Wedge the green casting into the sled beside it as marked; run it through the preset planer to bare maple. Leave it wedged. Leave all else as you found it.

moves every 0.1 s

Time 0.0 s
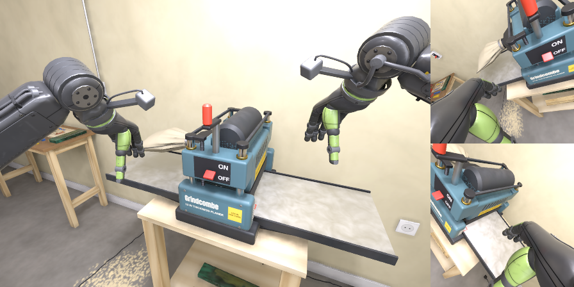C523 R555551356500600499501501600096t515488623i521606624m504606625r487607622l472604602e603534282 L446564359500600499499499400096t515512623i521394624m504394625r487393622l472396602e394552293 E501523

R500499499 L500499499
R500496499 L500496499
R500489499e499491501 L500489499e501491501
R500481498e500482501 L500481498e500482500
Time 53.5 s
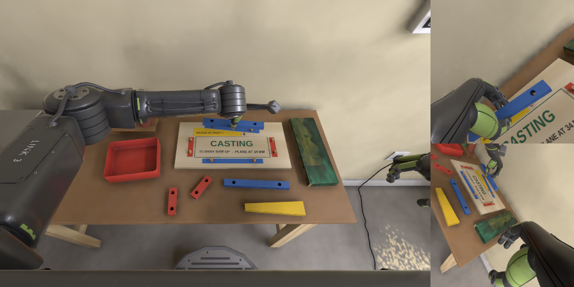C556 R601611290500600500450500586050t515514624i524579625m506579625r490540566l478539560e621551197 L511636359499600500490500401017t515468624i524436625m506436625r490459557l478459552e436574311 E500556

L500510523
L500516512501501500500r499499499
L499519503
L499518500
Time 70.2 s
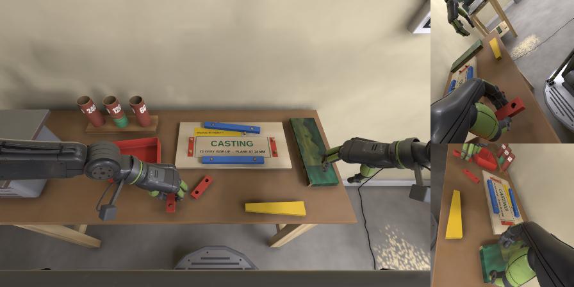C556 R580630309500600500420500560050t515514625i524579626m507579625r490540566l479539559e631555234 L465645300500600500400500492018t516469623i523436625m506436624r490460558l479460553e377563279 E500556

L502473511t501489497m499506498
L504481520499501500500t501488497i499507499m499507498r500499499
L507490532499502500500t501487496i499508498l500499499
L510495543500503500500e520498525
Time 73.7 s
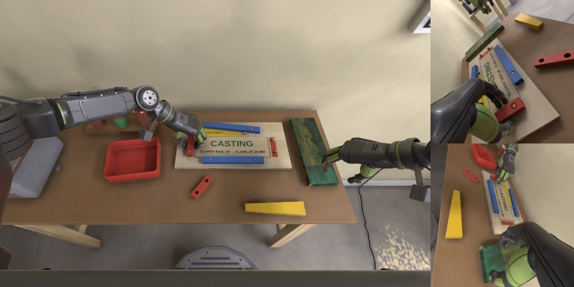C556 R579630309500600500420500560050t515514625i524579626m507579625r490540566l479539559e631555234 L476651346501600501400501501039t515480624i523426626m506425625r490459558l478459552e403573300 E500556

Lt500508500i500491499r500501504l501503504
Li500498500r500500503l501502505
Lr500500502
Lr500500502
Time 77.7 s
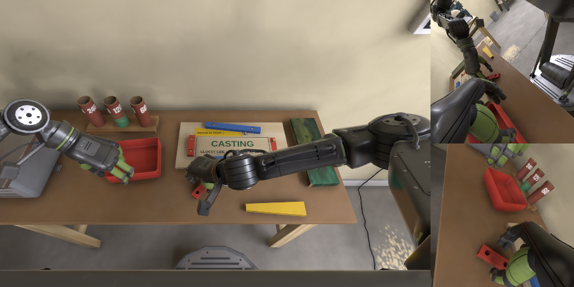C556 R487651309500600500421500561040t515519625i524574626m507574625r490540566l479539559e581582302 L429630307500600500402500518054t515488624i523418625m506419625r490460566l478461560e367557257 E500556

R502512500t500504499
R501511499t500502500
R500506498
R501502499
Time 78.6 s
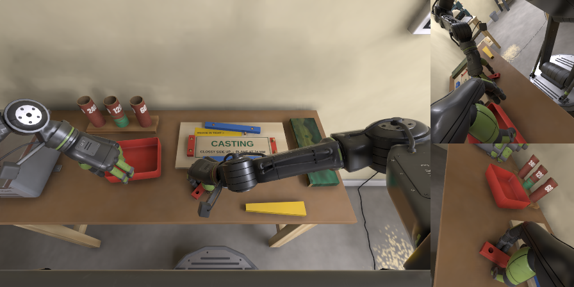C556 R488654309500600500421500561030t514522625i524566626m507568625r490540566l479539559e581585302 L429630307500600500402500518054t515488624i523418625m506419625r490460566l478461560e367557257 E500556

Rt501506500i500494500m500495500
Rt501506500i500494500m500495500
Rt501507500i500494500m500495500
R501503500t501508500i500493500m500494500
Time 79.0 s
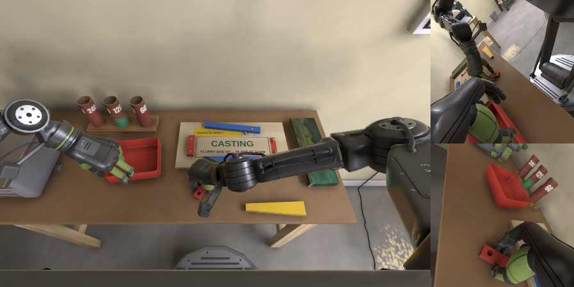C556 R488654309500600500420500561023t514523625i524560626m507562626r490540566l479539559e581584302 L429630307500600500402500518054t515488624i523418625m506419625r490460566l478461560e367557257 E500556

Rt501510499i500494500m500494500
Rt501511499i500493500m500494500
Rt501507498i499498499
Rt501513497i499495498m499497498
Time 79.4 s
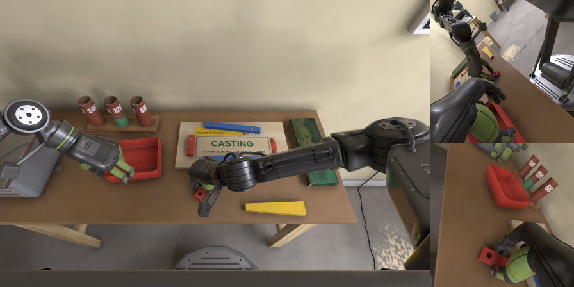C556 R487654309500600500420500561019t514523626i524556626m507558626r490540566l479539559e581584302 L429630307500600500402500518054t515488624i523418625m506419625r490460566l478461560e367557257 E500556

Rt502519495i498493497m499495497r500500497l501501498
Rt502524494i498491497m499494497
Rm500494497r500500497l501500497
R501496500r500500497l500500497
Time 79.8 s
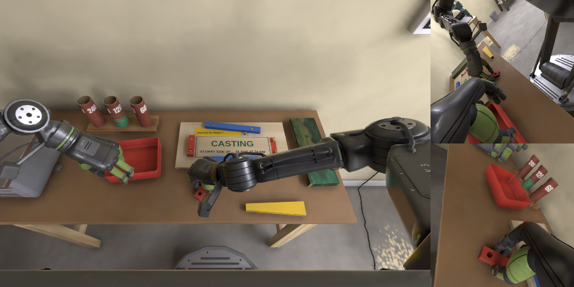C556 R487654309500600500420500561017t514525625i524556626m506558625r490540563l479539557e581584302 L429630307500600500402500518054t515488624i523418625m506419625r490460566l478461560e367557257 E500556

R501485500i498491496r500500497
R502473500m499492496r500500497l500500498e503483506
R504468500r500500497l500501498e505478507
R509471503500499500500e509478504
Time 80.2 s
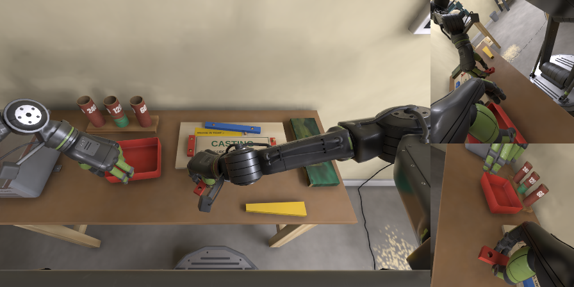C556 R489643310500600500420500561017t514526625i524556626m506559625r490540559l479540554e583579303 L430630307500600500402500518054t515488624i523418625m506419625r490460566l478461560e367557257 E500556

R516478508500496500500r500501497l500501498e516477500
R525486514500492500500e523473496
R535493520499488500500
R543498524499486500500t503521494r499501499l500501498
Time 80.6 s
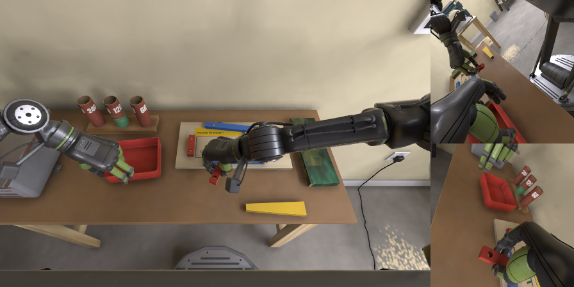C556 R500639317500600499413500549017t514526625i524556626m506559625r490541557l478541552e592567301 L429630307500600500402500518054t515488624i523418625m506419625r490460566l478461560e367557257 E500556

R547499526500485500500
R544499525500486500500
R538498523501489500500i497489496r500502499
R533498520501491500500e512489492
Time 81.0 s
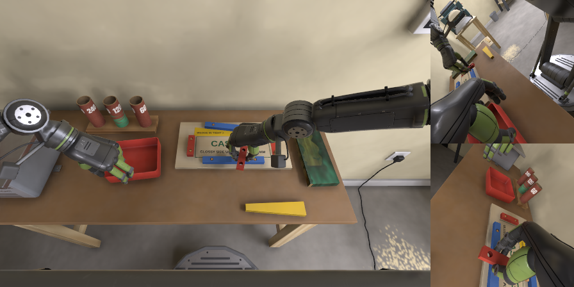C556 R518638328500600500406500533017t514526625i524557626m506559625r490542556l478542551e601552297 L429630307500600500402500518054t515488624i523418625m506419625r490460566l478461560e366557257 E500556

R535499520500490499500e519512484
R540500522500488499500e520526481
R544500523500486500500e515524484
R546499525500485500500e507517491
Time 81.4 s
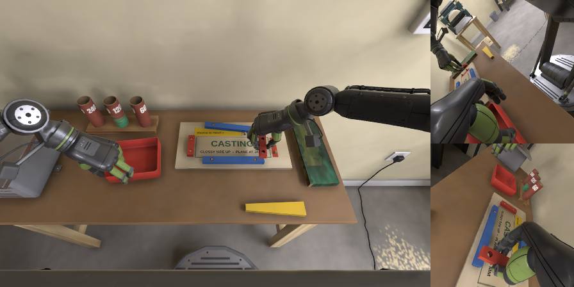C556 R535638338500600500401500515017t514526625i524557626m506559625r490543556l478542551e608559290 L429630307500600500402500518054t515488624i523418625m506419625r490460566l478461560e366557257 E500556

R542501523500486500500e501513497
R532506518500489500500
R522511512500492500500
R511516505
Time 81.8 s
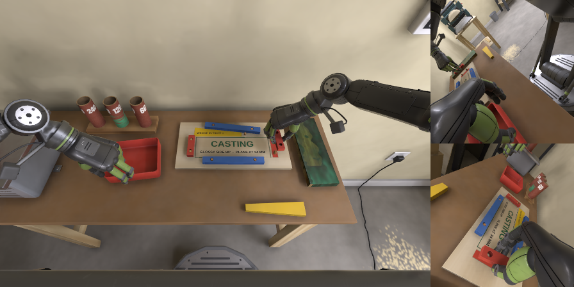C556 R548642345499600499400499501017t514526625i524557626m506559625r490543556l478542551e608565289 L429630307500600500402500518054t515488624i523418625m506419625r490460566l478461560e366557257 E500556

R503516501
R500510499
R500502499501500499500
R500499499
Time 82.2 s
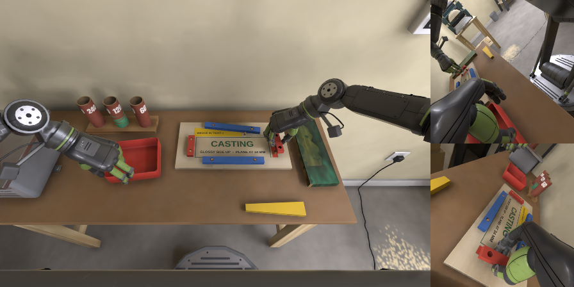C556 R548646345500600500400500501017t514526625i524557626m506559625r490543556l478542551e607568290 L429630307500600500402500518054t515488624i523418625m506419625r490460566l478461560e366557257 E500556

hold
R499499499500502500500
R496499498500507501500
R495499497500509501500
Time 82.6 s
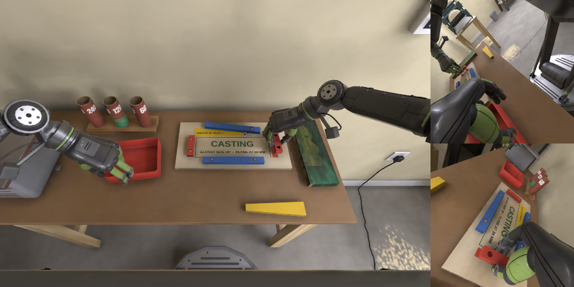C556 R547646345500600499400500507017t514526625i524557626m506559625r490543556l478542551e607567289 L429630307500600500402500518054t515488624i523418625m506419625r490460566l478461560e366557257 E500556

R497501497
R499503499
R500506500
R500508499
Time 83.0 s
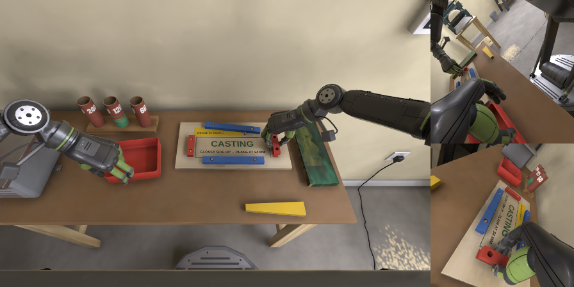C556 R546648345499600499400499510017t514526625i524557626m506559625r490543556l478542551e607568289 L429630307500600500402500518054t515488624i523418625m506419625r490460566l478461560e366557257 E500556

R500508499
R501507499e497501503
hold
hold
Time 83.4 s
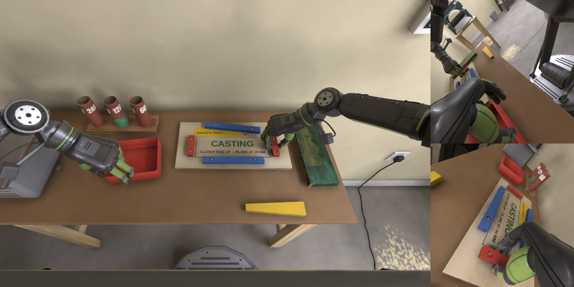C556 R546651345499600499400500510017t514526625i524557626m506559625r490543556l478542551e607569290 L429630307500600500402500518054t515488624i523418625m506419625r490460566l478461560e366557257 E500556

Rt503520495
hold
Rt501512498i499493498m500495498
Rt500502500i500499500m500499500
Rt500498500i500502500m500502500
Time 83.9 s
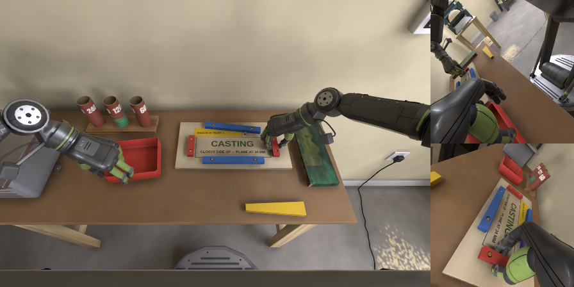C556 R546651345499600499400500510019t514525625i524557626m506559626r490543556l478542551e607569290 L429630307500600500402500518054t515488624i523418625m506419625r490460566l478461560e366557257 E500556

Rt500497500i500504500m500504500
Rt500494499i501511499m500509499r500499501l500499501
Rt501482498i499519499m500520499r500499502
Rt501471498i499526500m500527500r500498506l500499504
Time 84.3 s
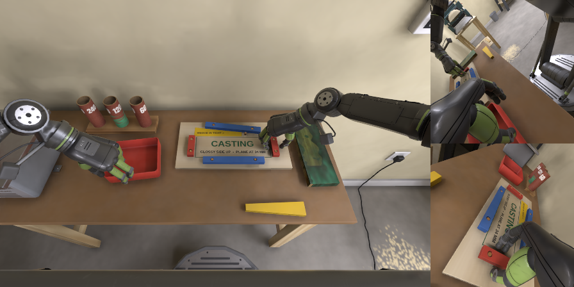C556 R546651345499600499400500510044t514514624i524572626m506574625r490542557l478541551e607569290 L429630307500600500402500518054t515488624i523418625m506419625r490460566l478461560e366557257 E500556

Rt501468498i499536499m500533501r500499504l501499504
Rt501480499i500529499m500528500l501499506
Rt500491499r500498503
Ri500506499m500508499r500498504l500499504
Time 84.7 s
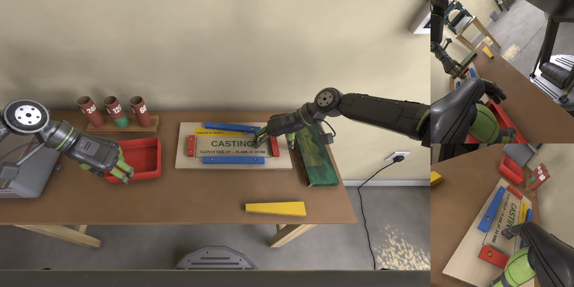C556 R546651345499600499400499510096t515488623i524605624m507606625r490540562l479539558e607569290 L429630307500600500402500518054t515488624i523418625m506419625r490460566l478461560e366557257 E500556

Rl500500502
R500495499r500500502
R500486499r500501501
R501478499r500501501
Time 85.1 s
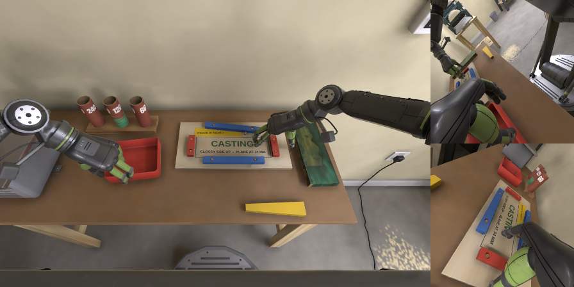C556 R546647345499600499400499510096t515488623i524604625m507607625r490540565l478539559e607568289 L429630307500600500402500518054t515488624i523418625m506419625r490460566l478461560e366557257 E500556

R504475499m500499500r500501501
R509476499
R518482498500498500500
R529489497500496500500
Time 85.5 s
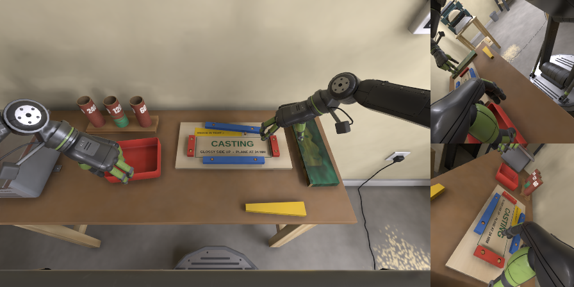C556 R552639345499600500400499508096t515488623i523604625m507606625r490540566l478539559e611563287 L429630307500600500402500518054t515488624i523418625m506419625r490460566l478461560e366557257 E500556

R541495497500495500500e510497489
R550499496500494500500
R555500497500493500500
R549505496500494499500
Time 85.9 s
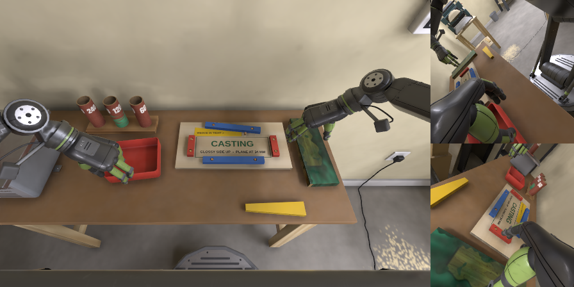C556 R573638344499600500400499498096t515488623i523604625m507606625r490540566l478539559e615563281 L429630307500600500402500518054t515488624i523418625m506419625r490460566l478461560e366557257 E500556

R532511497500496499500
R516515498
hold
R501502499
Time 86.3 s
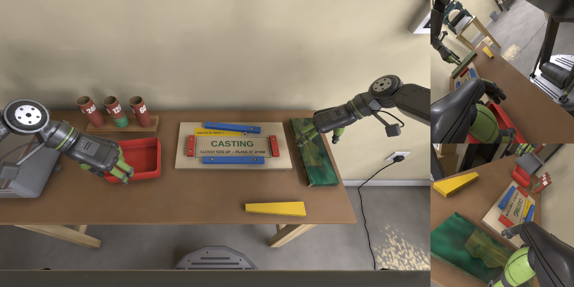C556 R579643343500600500400500496096t515488623i523604625m507606625r490540566l478539559e615566280 L429630307500600500402500518054t515488624i523418625m506419625r490460566l478461560e366557257 E500556

L500499499
hold
R500501499
R499506498
R498510498e497502504
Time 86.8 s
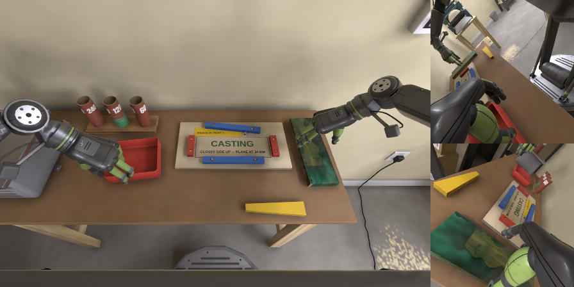C556 R579644343500600500400500496096t515488623i523604625m507606625r490540566l478539559e615567281 L429630307500600500402500518054t515488624i523418625m506419625r490460566l478461560e366557257 E500556

R498512498
R499512499
R500512499
R500510499
